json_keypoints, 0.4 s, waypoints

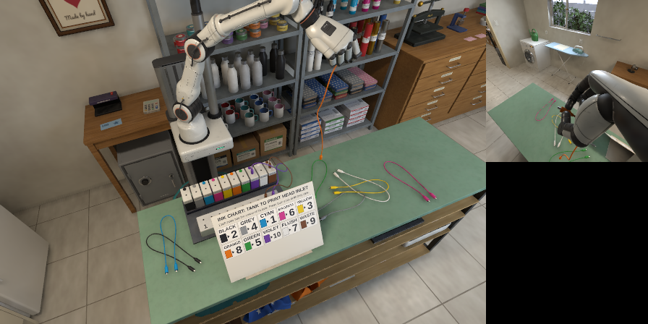R 491 554 1478, -15 49 -86, 95 31 1, 0, tips 26 53 154, 26 80 156, 9 64 89, -15 61 79, -31 60 72. Base. Camera 1250 -91 1960, -66 20 -73, 36 93 -7
{"arm": {"points": [509.2, 495.5, 1581.2, 481.2, 550.9, 1478.1, 500.2, 557.1, 1478.2], "thumb": [26.2, 53.4, 154.0], "index": [25.9, 79.7, 156.3], "middle": [9.0, 63.9, 88.5], "ring": [-14.7, 60.8, 79.3], "little": [-31.4, 59.5, 72.1]}, "base": [0.0, 0.0, 0.000]}

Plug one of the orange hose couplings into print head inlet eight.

{"arm": {"points": [509.2, 495.5, 1581.3, 481.2, 550.9, 1478.1, 500.2, 557.1, 1478.2], "thumb": [29.5, 75.5, 140.9], "index": [30.2, 60.0, 145.1], "middle": [9.0, 63.9, 88.4], "ring": [-15.0, 61.2, 78.8], "little": [-30.8, 59.5, 72.1]}, "base": [0.0, -0.1, 0.000]}
